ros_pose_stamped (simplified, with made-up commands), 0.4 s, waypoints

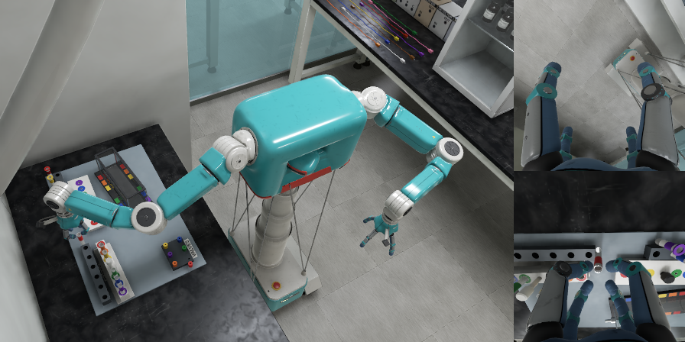R -120 -785 124, 0 1 -100, -71 71 1, 29, tips 0 -21 123, 21 0 123, 0 22 123, -22 0 123. L 394 144 152, 0 0 -100, 0 -100 0, 126, tips 0 73 123, 73 0 123, 0 -73 123, -73 0 123. Base. Camera 780 -725 1483, -50 37 -79, 49 86 9
right_pose: {position: {x: -0.1202, y: -0.7847, z: 0.1245}, orientation: {x: -0.382, y: 0.924, z: 0.005, w: 0.001}}
right_gripper: {position: 0.0294}
right_thumb: {thumb_x: 0.0000, thumb_y: -0.0213, thumb_z: 0.1231}
right_index: {index_x: 0.0214, index_y: 0.0000, index_z: 0.1229}
right_middle: {middle_x: 0.0000, middle_y: 0.0215, middle_z: 0.1232}
right_ring: {ring_x: -0.0219, ring_y: 0.0000, ring_z: 0.1229}
left_pose: {position: {x: 0.3936, y: 0.1441, z: 0.1520}, orientation: {x: -1.000, y: 0.000, z: 0.001, w: 0.000}}
left_gripper: {position: 0.1261}
left_thumb: {thumb_x: 0.0000, thumb_y: 0.0727, thumb_z: 0.1231}
left_index: {index_x: 0.0728, index_y: 0.0000, index_z: 0.1231}
left_middle: {middle_x: 0.0000, middle_y: -0.0728, middle_z: 0.1231}
left_ring: {ring_x: -0.0728, ring_y: 0.0000, ring_z: 0.1231}
base: {forward: 0.0000, left: 0.0000, turn_left: 0.000}

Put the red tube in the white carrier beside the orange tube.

right_pose: {position: {x: -0.1176, y: -0.7813, z: 0.0940}, orientation: {x: -0.382, y: 0.924, z: 0.006, w: 0.002}}
right_gripper: {position: 0.0206}
right_thumb: {thumb_x: 0.0000, thumb_y: -0.0163, thumb_z: 0.1231}
right_index: {index_x: 0.0174, index_y: 0.0000, index_z: 0.1229}
right_middle: {middle_x: 0.0000, middle_y: 0.0165, middle_z: 0.1232}
right_ring: {ring_x: -0.0179, ring_y: 0.0000, ring_z: 0.1229}
left_pose: {position: {x: 0.3934, y: 0.1441, z: 0.1520}, orientation: {x: -1.000, y: 0.000, z: 0.000, w: 0.000}}
